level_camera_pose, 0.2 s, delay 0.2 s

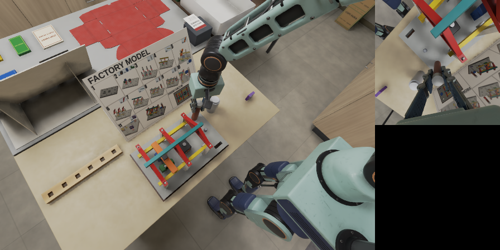R 106 612 341, 0 100 1, -97 0 -24, 25. Base. Camera 741, 10 92 39, 99 -10 0
R527653335500600501403500476025 B500500500

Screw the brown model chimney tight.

R527653335499600501415499552019
